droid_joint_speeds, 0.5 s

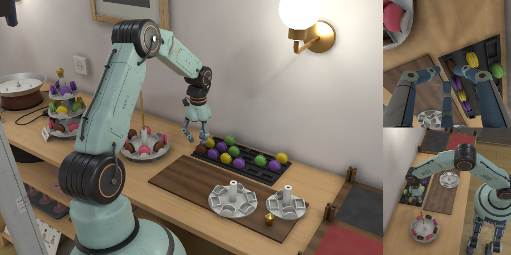R joints 83 38 91 11 50 51, 51 -548 924, 0 0 -100, -78 -63 0, 31, tips 0 -24 147, 20 12 146, -20 12 146. Torso joints 263. Base. Camera -681 469 1656, 53 -70 -48, -80 -59 -1

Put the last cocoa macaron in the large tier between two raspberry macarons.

[0.03, 0.02, -0.02, 0.00, 0.00, -0.03, 0.78, 0.000, -0.003, -0.001, 0.003, 0.001, 0.000, -0.002, 0.001, 0.000, 0.000, 0.000, 0.000, 0.000]
